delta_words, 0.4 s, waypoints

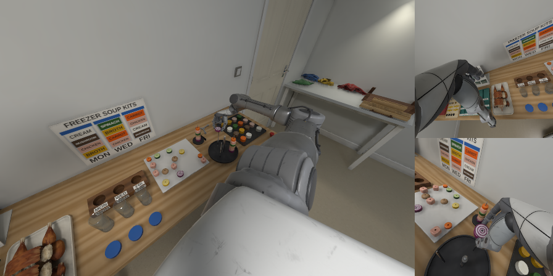R 71 575 708, -17 96 -24, -83 -1 56, 22, tips 14 24 134, 17 76 135, 7 48 68, -11 46 60. L -422 128 29, 0 100 0, 86 0 -51, 104, tips 9 10 133, 25 -112 135, 6 -113 135, -11 -113 131. Base. Head -59 43. Camera 764, 0 68 73, 100 0 0

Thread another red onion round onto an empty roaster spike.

R right 7 down 3 away 6 tipaway 0 close 16t501511498i501489498m500500500r500500500 L left 1 B500500500
